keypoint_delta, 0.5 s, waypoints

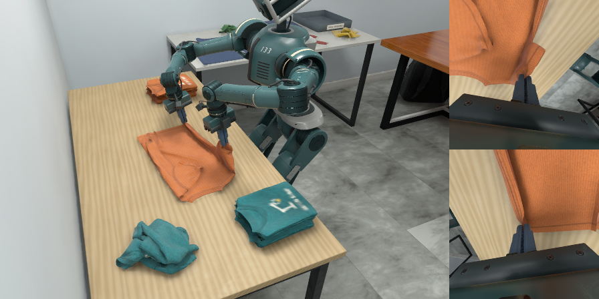R -182 790 1361, 20 97 12, -84 23 -48, 2. L -3 728 1091, 17 98 -1, 78 -13 62, 2. Base. Camera 1619, 0 57 82, 100 0 0

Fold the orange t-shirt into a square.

R469505483524488514533491519 L444500469518495504521497517 B500500500
